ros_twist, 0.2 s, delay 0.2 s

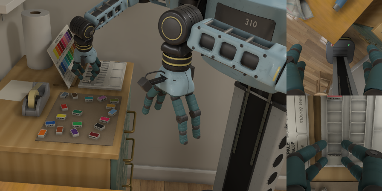R 308 -532 844, -19 -24 -95, -79 61 0, 25, tips 19 -21 131, 19 20 131, -19 22 131, -19 -21 131. L 431 93 1027, 0 0 -100, 0 -100 0, 112, tips 19 66 131, 19 -66 131, -19 -66 131, -19 66 131. Base. Camera 872 551 1446, -54 -68 -49, -80 59 6

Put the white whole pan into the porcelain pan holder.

right_twist: {linear: {x: 0.001, y: 0.001, z: -0.016}, angular: {x: 0.00, y: 0.00, z: 0.00}}
right_gripper: {position: 0.025}
right_thumb: {thumb_x: 0.000, thumb_y: 0.000, thumb_z: 0.000}
right_index: {index_x: 0.000, index_y: 0.000, index_z: 0.000}
right_middle: {middle_x: 0.000, middle_y: -0.005, middle_z: 0.001}
right_ring: {ring_x: 0.000, ring_y: 0.000, ring_z: 0.000}
left_twist: {linear: {x: 0.000, y: 0.000, z: 0.000}, angular: {x: 0.00, y: 0.00, z: 0.00}}
left_gripper: {position: 0.112}
left_thumb: {thumb_x: 0.000, thumb_y: 0.000, thumb_z: 0.000}
left_index: {index_x: 0.000, index_y: 0.000, index_z: 0.000}
left_middle: {middle_x: 0.000, middle_y: 0.000, middle_z: 0.000}
left_ring: {ring_x: 0.000, ring_y: 0.000, ring_z: 0.000}
cmd_vel: {linear: {x: 0.000, y: 0.000}, angular: {z: 0.00}}
